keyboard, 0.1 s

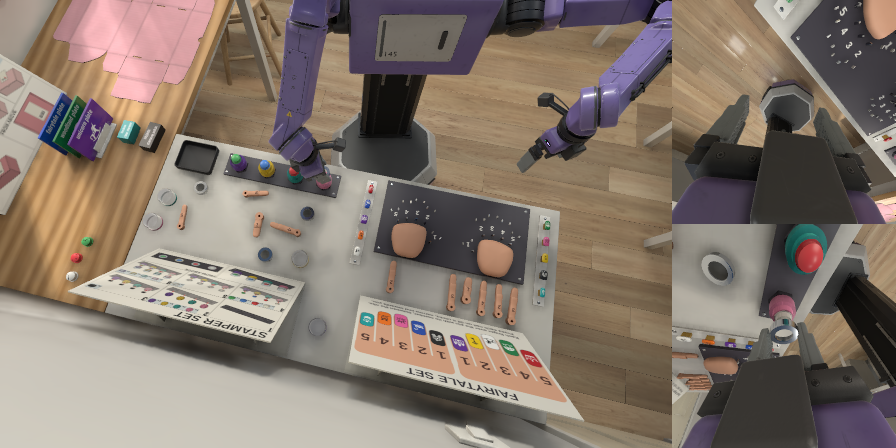R -59 894 417, 27 96 8, -27 0 96, 38. L 480 819 410, 0 100 0, -93 0 -38, 94. Base. Camera 984, -2 96 29, 100 3 0

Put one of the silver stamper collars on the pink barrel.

R> f4 x37
